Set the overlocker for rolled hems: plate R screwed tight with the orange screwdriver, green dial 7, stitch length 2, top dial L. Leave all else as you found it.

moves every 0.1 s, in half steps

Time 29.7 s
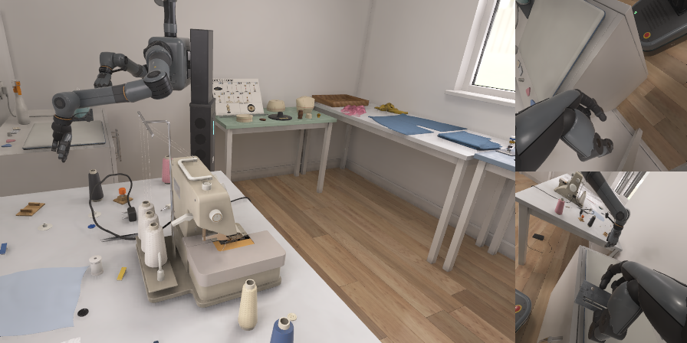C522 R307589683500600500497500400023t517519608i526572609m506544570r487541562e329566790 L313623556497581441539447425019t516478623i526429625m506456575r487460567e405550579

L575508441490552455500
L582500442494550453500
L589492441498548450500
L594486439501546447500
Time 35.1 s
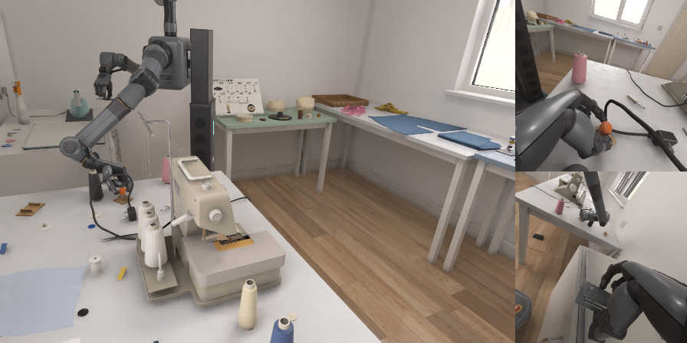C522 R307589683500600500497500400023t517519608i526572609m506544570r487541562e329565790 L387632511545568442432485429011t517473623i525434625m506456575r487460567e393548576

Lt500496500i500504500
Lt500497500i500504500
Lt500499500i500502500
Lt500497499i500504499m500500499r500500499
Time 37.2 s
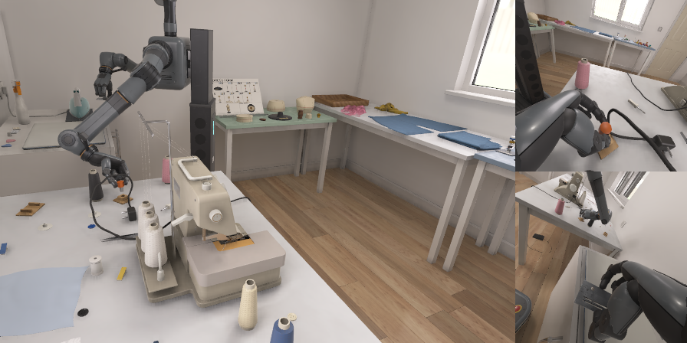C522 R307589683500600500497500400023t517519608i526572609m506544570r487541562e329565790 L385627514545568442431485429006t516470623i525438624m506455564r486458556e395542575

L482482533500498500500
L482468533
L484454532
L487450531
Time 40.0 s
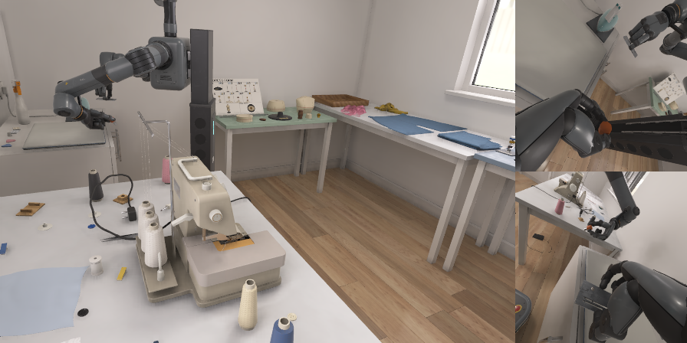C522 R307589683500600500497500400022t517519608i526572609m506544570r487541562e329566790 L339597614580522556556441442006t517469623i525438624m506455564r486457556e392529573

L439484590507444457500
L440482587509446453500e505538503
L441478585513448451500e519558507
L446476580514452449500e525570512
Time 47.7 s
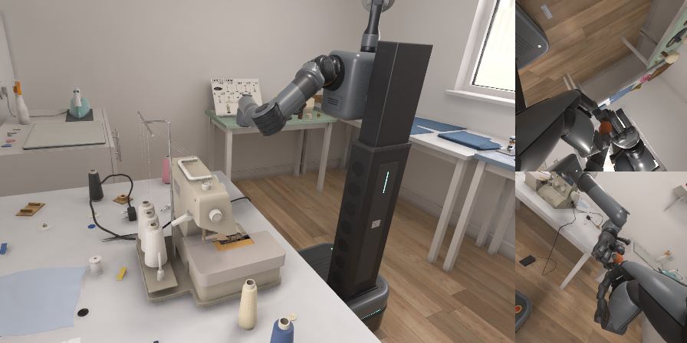C522 R550586651498600502411499454000t517538608i524551609m506544575r487540566e653565688 L531577635564444553452417470007t518469623i525438624m506455564r486457556e510563521

R498506514t501502498i500496498
Rt501506497i499493496m500500497r500500497 L513490482
R511490472504498502500t501507496i499492495 L513490473
Rt501502499i500498499m500500497r500500497 B496500508
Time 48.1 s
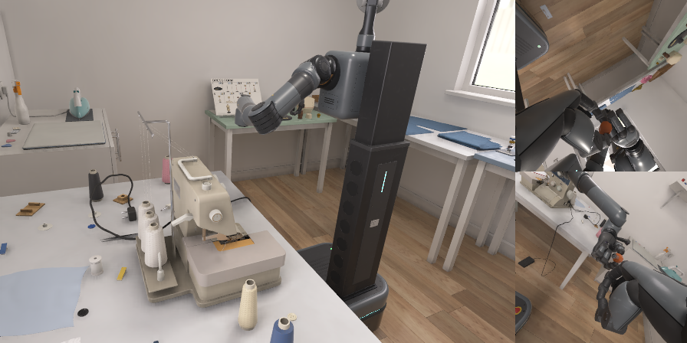C522 R550587654499600500411498455000t517540607i524549608m506544572r487540564e654566688 L530578640564444553452417472007t518470623i525438624m506455564r486457556e510563522

Rm500500497r500500497 B493500521
R493506510t501501499i500500499m500500497r500500497 B488500538
Rm500500497r500501498 L500500496 B483499553
B478499566
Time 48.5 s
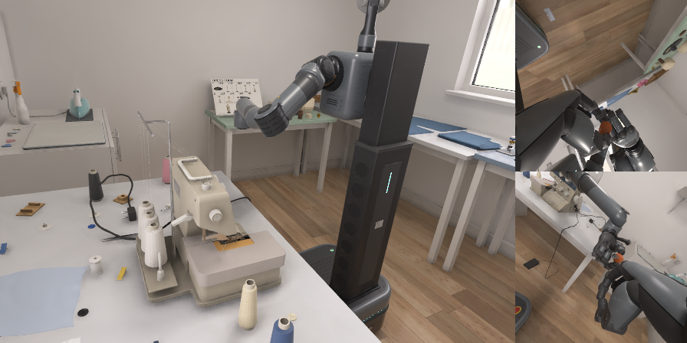C522 R545589647499600499415499447000t517539607i524550608m506544569r487540561e647566687 L527579631560445558454417468007t518470623i525438624m506455564r486457556e517563510

R503496490t500501499 L503496488 B474498575
B473498579
Rm500500501 B473497580
B474497577
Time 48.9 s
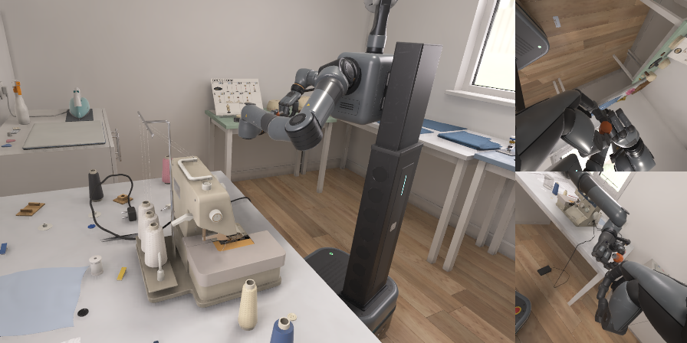C522 R539588622499600499428499431000t516539607i524551608m506544568r487541561e630566683 L525579602546445569462417459007t518470623i525438624m506455564r486457556e541563482

Rt501501500 Lt502488497 B476498570
B480498558
B484498545
B489499530
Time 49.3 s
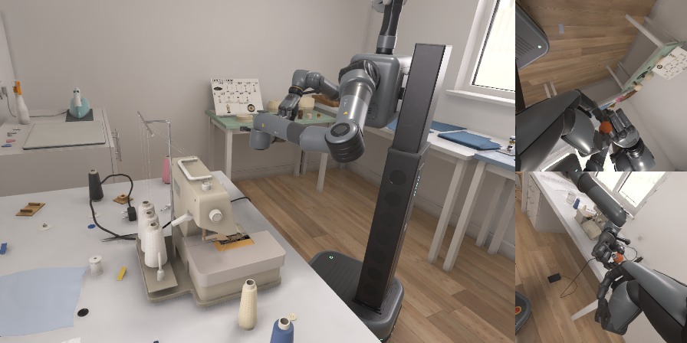C522 R538588601499600499442499419000t517539607i524551608m506544569r487541561e616566678 L528578579533444576470417453007t517469623i525438624m506455564r486457556e565563464

L497502505 B494499513
R500500504 L499500506 B498499505
B500499510
Rt501502499 L499500502 B501499521
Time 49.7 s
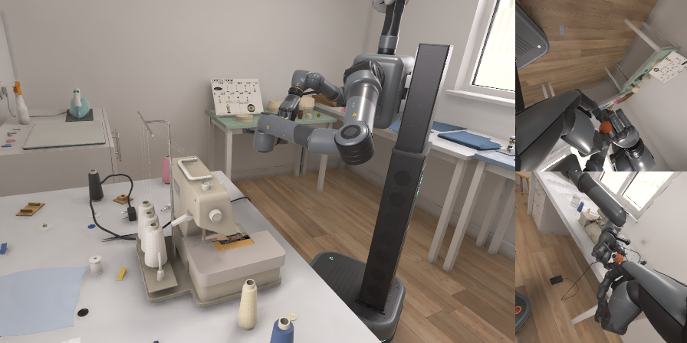C522 R538588598499600499444499417000t517539607i524551608m506544569r487541561e614566677 L529578576530445578471417452007t517469623i525438624m506455564r486457556e569563462

Ri500498499 B500499534
L500500496 B500499544
R500500496 B500499553
B500499560
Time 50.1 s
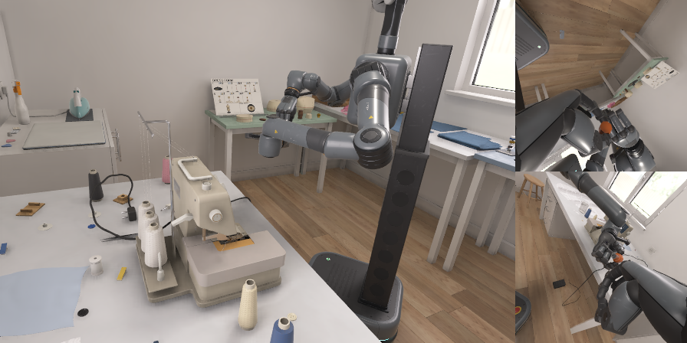C522 R534588586499600499455499411000t517539607i524550608m506544569r487541561e600566674 L528579563521445581477417449007t517469623i525438624m506455564r486457556e582563455

L500500500 B500499566
B500499571
B500499576
L501500498 B500499580
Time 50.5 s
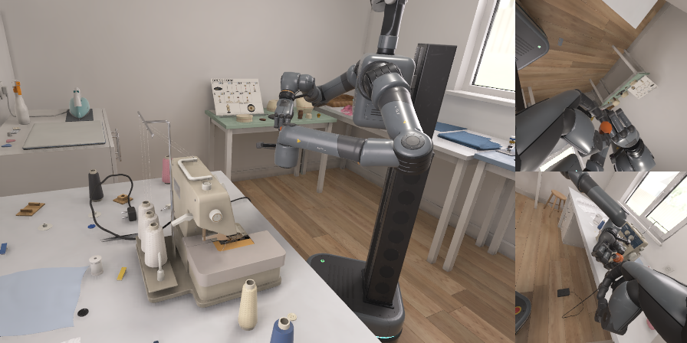C522 R531588567500600499474499403000t517539607i524550608m506544569r487541561e577566666 L530579542503445583489417445007t517469623i525438624m506455564r486457556e605563448

B500499582
B500499583
B500499581
B500499580
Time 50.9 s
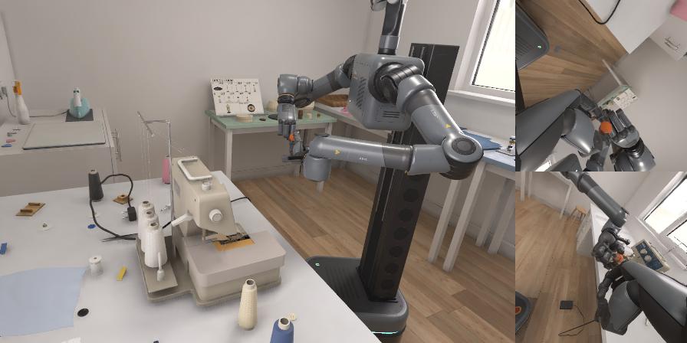C522 R534588543500600499498499400000t517539607i524550608m506544569r487541561e554566651 L538579519483445582502417444007t517469623i525438624m506455564r486457556e633563446

B501499576
B501499571
B501499565
Rt500501500 B500499558
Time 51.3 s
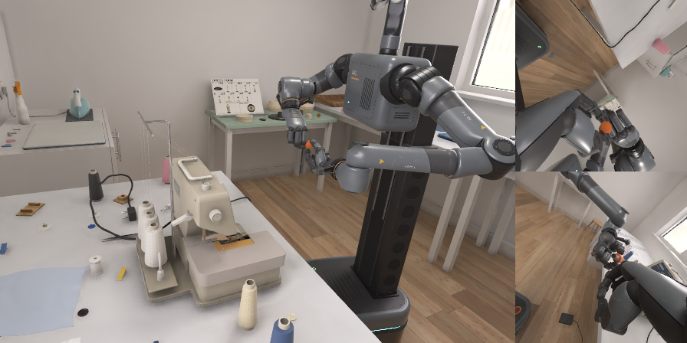C522 R540588524500600499520499402000t517539607i524550608m506544569r487541561e537566633 L549579501466445576514417446007t517469623i525438624m506455564r486457556e658563450

B500499549
Ri500499500 B500499540
L499498502 B501499530
Ri500499499 B501499520
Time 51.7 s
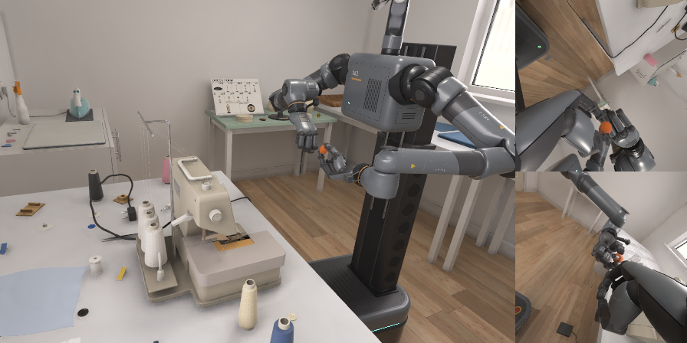C522 R546588513500600499532499405000t517539607i524550609m506544569r487541561e529566621 L558579492457445571521417448007t517469623i525438624m506455564r486457556e672563455

L497500501 B501499511
R498500504 L497500501
L499500502
Rt501502499
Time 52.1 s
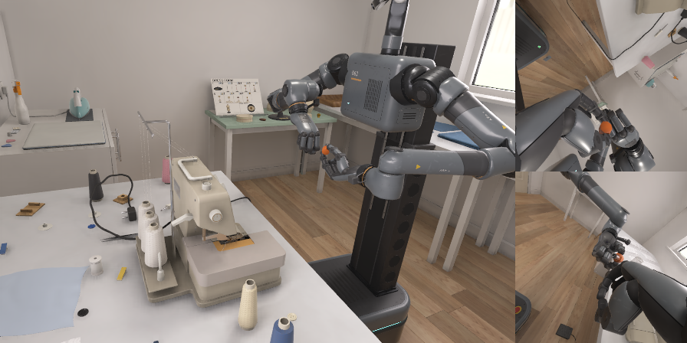C522 R546588512500600499534499406000t517539607i524550608m506544569r487541561e527566620 L558579490456445570522417448007t517469623i525438624m506455564r486457556e674563456

hold
hold
R485506531t501501500i500499500r500500501 B500500500
R474512567501500494500t500493502i501507502m500500501r500500502
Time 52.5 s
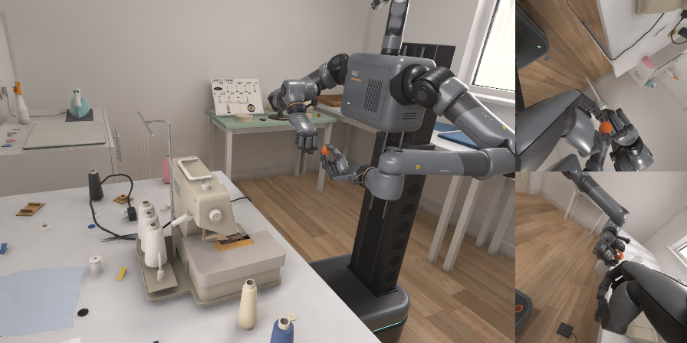C522 R544589516501600499534499406000t517539607i524551609m506544569r487541561e528565622 L558579490456444570522417448007t517469623i525438624m506455564r486457556e674563456

R480516601501498476500t500481504i502521504m500500504r500499504
R492522623502498459500t500476504i502528503m500500505r500499505
R502542630502500459500t500480501m500500505
R507560623501502465500
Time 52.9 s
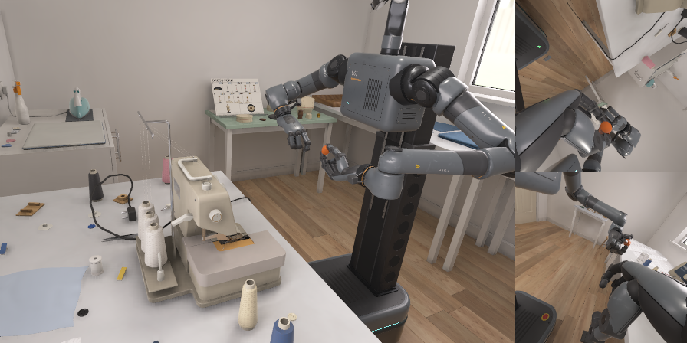C522 R543594538523597499533492406027t517517611i527577612m506544574r487540566e539562647 L558579491456445570522417448007t517469623i525438624m506455564r486457556e674563456

R510574618499502475500m500500501
R510580616500504482500 Lt501488497
R514580613501504489500
R519582613501504494500
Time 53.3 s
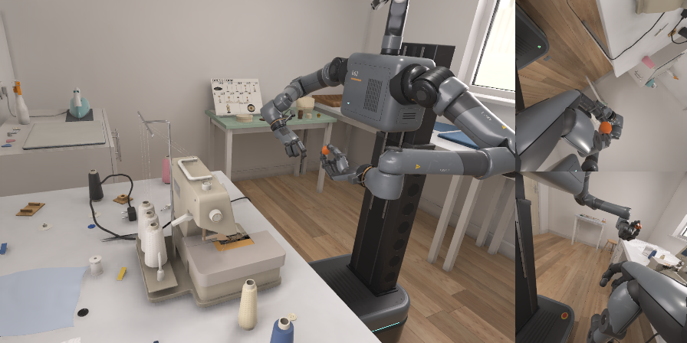C522 R546613566537593498529486405033t517513610i527580612m506544575r487540566e555555665 L558579491456445570522417448006t516469623i525438624m506455564r486457556e674563456

R520582610499504497500
R522582611500504500500
R525580610501504503500
R527578611502504505500
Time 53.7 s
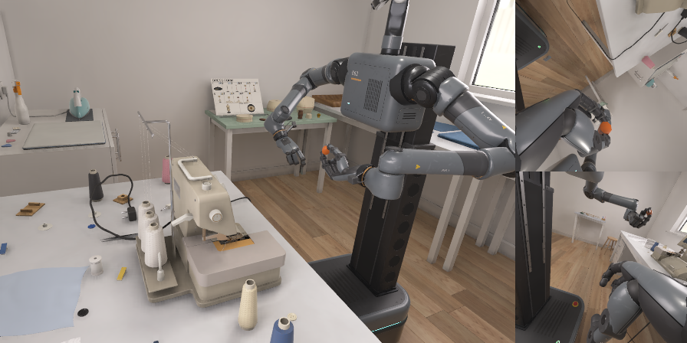C522 R551630589537593495525485404033t517513610i527580612m506544575r487540566e568546674 L558579490456445570522417448006t516469623i525438624m506455564r486457556e674563456

R530578612503504508500
R533576611502504510500
R535574612502502510500 Lt504488497
R537572611503502512500
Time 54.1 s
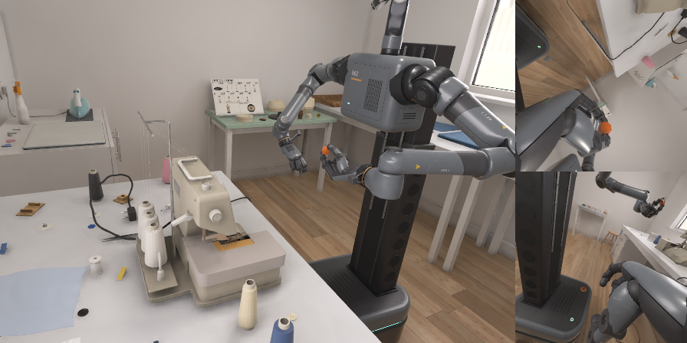C522 R558647613530595495524488404033t517513610i527580612m506544575r487540566e578541678 L558579490456445570522417448006t516469623i525438624m506455564r486457556e674563456

R541570613504502515500
R543568614503502517500
R544564615503502517500
R546562616505500518500
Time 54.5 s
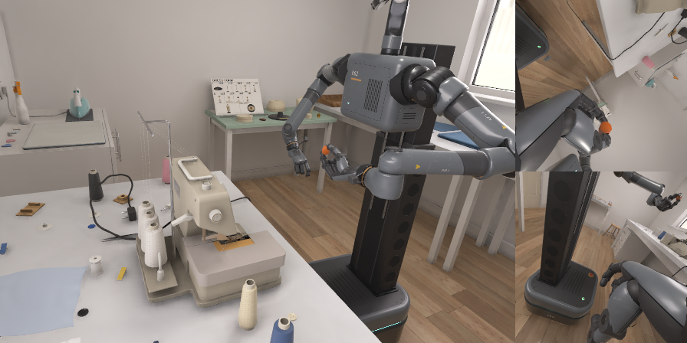C522 R566661638518598496523492403033t517513610i527580612m506544575r487540566e589541680 L558579490456445570522417448006t516469623i525438624m506455564r486457556e674563456

R547560614506500520500
R544558610505500522500
R538550596503500521500e545526490
R531540575503500517500
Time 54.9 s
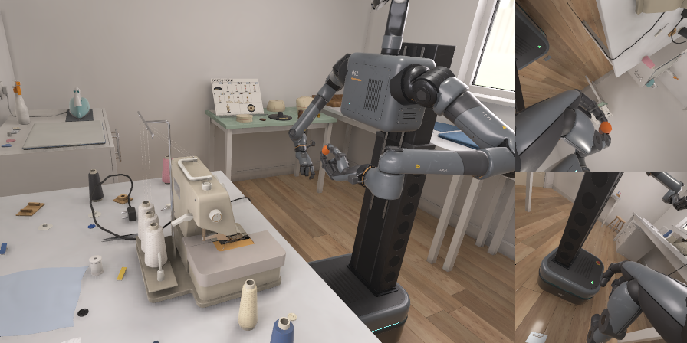C522 R574672658505600498523497403033t517513610i527580612m506544575r487540566e601546678 L558579491456445570522417448006t516469623i525438624m506455564r486457556e674563456

R516522541504500511500
R503506512
hold
hold
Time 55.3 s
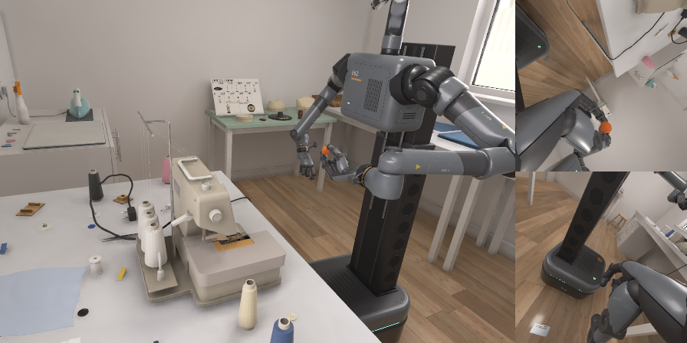C522 R576675664500600500523500403033t517513610i527580612m506544575r487540566e604548678 L558579490456445570522417448006t516469623i525438624m506455564r486457556e674563456

hold
hold
R500502500 L500502500
R500506500e498508499 L500506500e500506500
R500512500e500514500 L500512500e500514500
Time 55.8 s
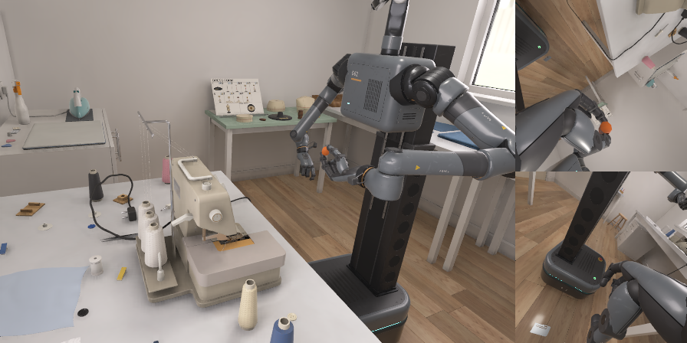C522 R576676664500600500523500403033t517513610i527580612m506544575r487540566e603548677 L558580490456445570522417448006t516469623i525438624m506455564r486457556e674563456

R500520500e500520500 L500518500e500520500
R500526500e499526502 L500524500e500526500
R500532500e499532502 L500532500e500532500
R500538500e500538500 L500538500e500538500
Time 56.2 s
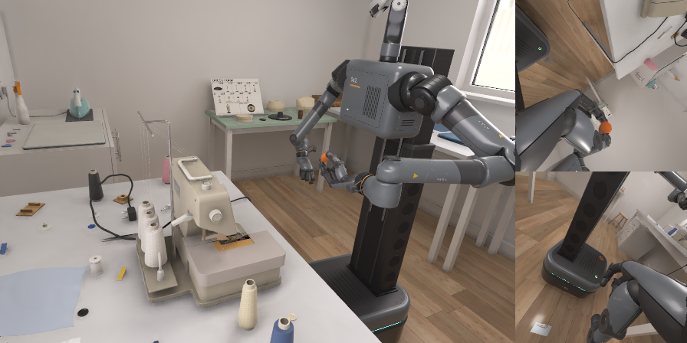C522 R576682664500600500523500403033t517513610i527580612m506544575r487540566e603554678 L558586490456445570522417448006t516469623i525438624m506455564r486457556e674569456

R500542500e500544500 L500542500e500540500
R500548500e499550497 L500550500e499546502
R500548500e499550497 L500550500e497544501
R500546500e499546497 L500544500e498542499
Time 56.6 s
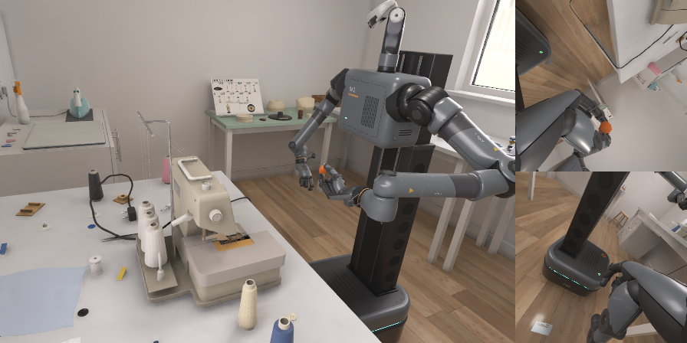C522 R576692664500600500523500403033t517513610i527580612m506544575r487540566e603564677 L558596490456444570522417448006t516469623i525438624m506455564r486457556e674578456

R500542500e500542500 L500540500e500540500
R501540498e500540500 L500540500e500540500
R501538498e500538500 L500540500e500538500
R500538500e500538500 L500538500e500538500
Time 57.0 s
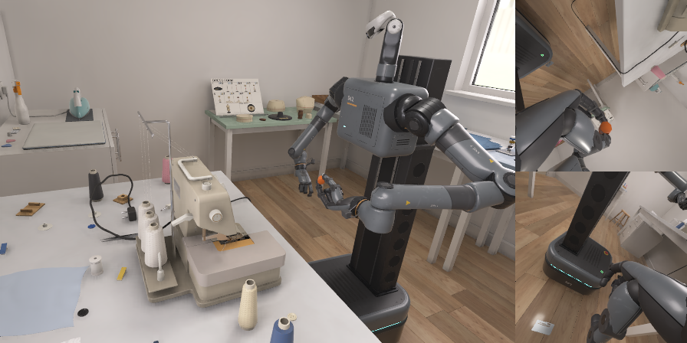C522 R576701664500600500523500403033t517513610i527580612m506544575r487540566e603573677 L558605490456445570522417448006t516469623i525438624m506455564r486457556e674587456

R500536500e500536500 L500536500e500538500
R500534500e500536500 L500536500e501538498
R500540500e500540500 L500540500e500540500
R500540500e500542500 L500540500e500540500
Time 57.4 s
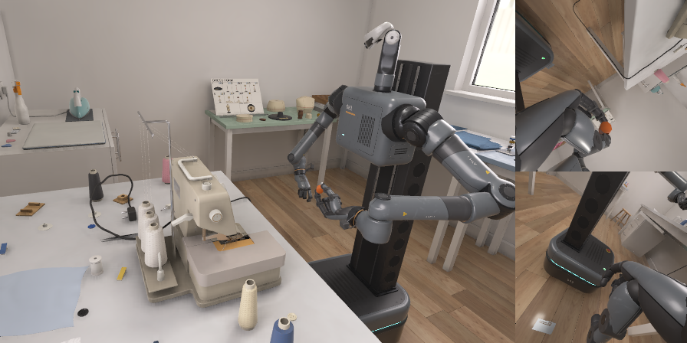C522 R576709664500600500523500403033t517513610i527580612m506544575r487540566e603581677 L558613490456445570522417448006t516469623i525438624m506455564r486457556e674595456

R500540500e500540500 L500538500e500540500
R502538501e499538502 L500538500e501538498
R500542500e500542500 L500542500e500542500
R500542500e500544500 L500542500e500542500
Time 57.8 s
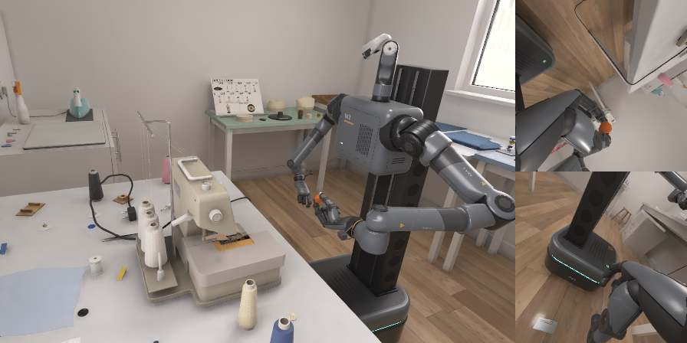C522 R576718664500600500523500403033t517513610i527580612m506544575r487540566e603590677 L558622490456445570522417448006t516469623i525438624m506455564r486457556e674604456

R500540500e500542500 L500540500e500542500
R500538500e500540500 L500540500e500540500
R500540500e500540500 L500540500e500540500
R500540500e500542500 L500540500e500540500
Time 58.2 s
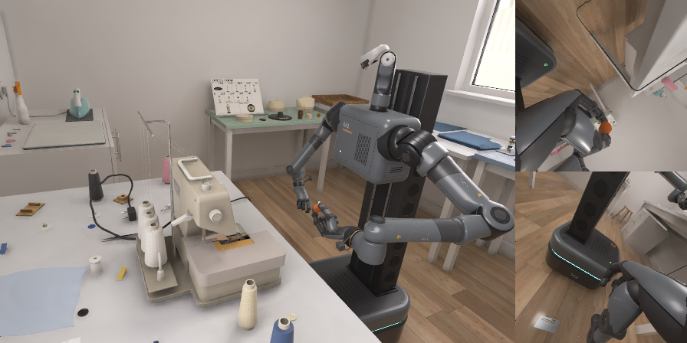C522 R576727664500600500523500403033t517513610i527580612m506544575r487540566e603599677 L558631490456445570522417448006t516469623i525438624m506455564r486457556e674613456

R500540500e500540500 L500540500e500540500
R500540500e500540500 L500540500e500540500
R500540500e499540502 L500540500t504488496e500540500
R500542500e498542499 L500542500e500542500
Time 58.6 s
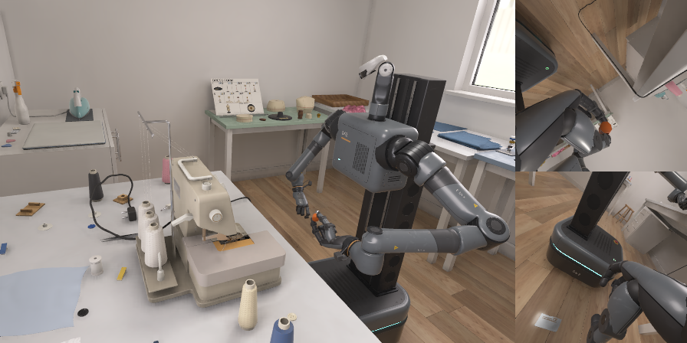C522 R576736664500600500523500403033t517513610i527580612m506544575r487540566e603607677 L558639490456445570522417448006t517469623i525438624m506455564r486457556e674622456

R500540500e500542500 L500540500e500540500
R500540500e500540500 L500540500e500540500
R500538500e500538500 L500538500e501538498
R500540500e500542500 L500540500e500540500
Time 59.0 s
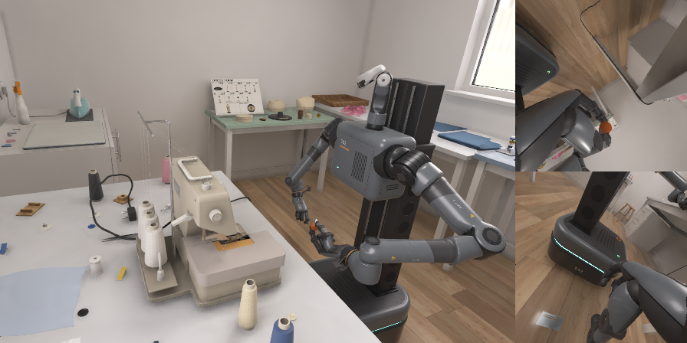C522 R576743664500600500523500403033t517513610i527580612m506544575r487540566e603616677 L558647490456445570522417448006t517469623i525438624m506455564r486457556e674630456

R500538500e500540500 L500538500e500540500
R500540500e500540500 L500540500e500540500
R500540500e500540500 L500540500e500540500
R500540500e500542500 L500540500e500540500
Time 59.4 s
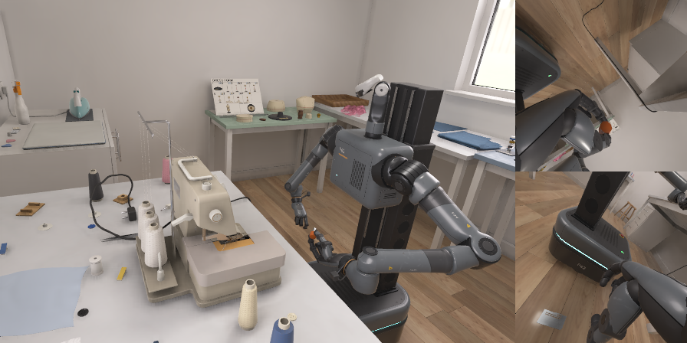C522 R576753664500600500523500403033t517513610i527580612m506544575r487540566e603625677 L558657490456445570522417448006t517469623i525438624m506455564r486457556e674639456

R500538500e500540500 L500538500e500540500
R500540500e498540499 L500540500e500538500
R500538500e498540499 L500540500e500538500
R500536500e500538500 L500536500e500536500
